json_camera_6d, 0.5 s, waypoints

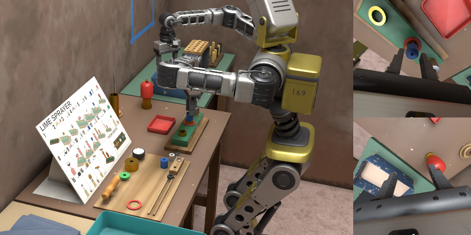R -44 -221 2162, -3 88 47, -80 26 -54, 70. L 54 -30 2000, -4 88 47, -24 -46 85, 36. Base. Camera 1021, 4 -88 -47
{"right": {"position": [-0.044, -0.221, 2.162], "rotation": [0.594, 0.396, -0.700, -0.804, 0.257, -0.536], "gripper": 0.070}, "left": {"position": [0.054, -0.030, 2.000], "rotation": [-0.969, 0.084, -0.233, -0.244, -0.464, 0.851], "gripper": 0.036}, "base": [0.000, 0.000, 0.000]}

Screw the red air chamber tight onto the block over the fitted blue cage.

{"right": {"position": [-0.130, -0.195, 2.165], "rotation": [0.926, 0.206, -0.317, -0.376, 0.424, -0.824], "gripper": 0.070}, "left": {"position": [0.013, -0.037, 1.816], "rotation": [-0.969, 0.084, -0.233, -0.245, -0.464, 0.851], "gripper": 0.036}, "base": [0.000, 0.000, 0.000]}
